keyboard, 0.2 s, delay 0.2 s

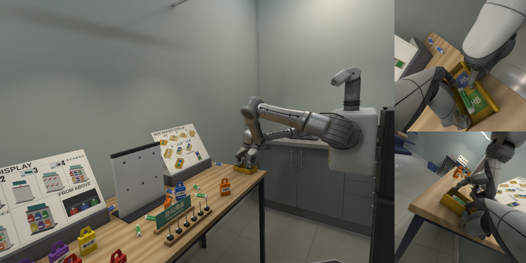R 354 557 1465, -16 98 -13, -74 -21 -64, 0, tips 27 85 102, 31 119 131, 5 43 70, -10 41 64. L 298 520 1378, 10 92 -38, 66 -35 -67, 48, tips 11 -7 134, 16 -95 135, 7 -47 80, -11 -43 71. Base. Camera 553, -1 17 99, 100 7 0

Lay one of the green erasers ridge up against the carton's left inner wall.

L> d5 r2 s5 z4
